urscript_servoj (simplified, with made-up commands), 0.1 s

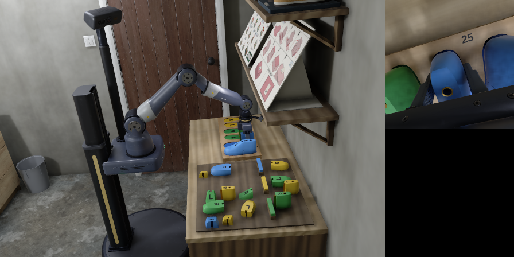R joints -4 58 60 -1 61 4, 637 38 41, 1 -1 -100, 0 -100 1, 50. Torso joints 498. Base. Camera 440 -1648 1005, -5 89 -45, 99 0 -10
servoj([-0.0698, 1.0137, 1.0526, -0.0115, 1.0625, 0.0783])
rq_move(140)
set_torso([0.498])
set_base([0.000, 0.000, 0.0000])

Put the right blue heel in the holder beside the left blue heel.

servoj([-0.0691, 1.0182, 1.0497, -0.0122, 1.0618, 0.0780])
rq_move(115)
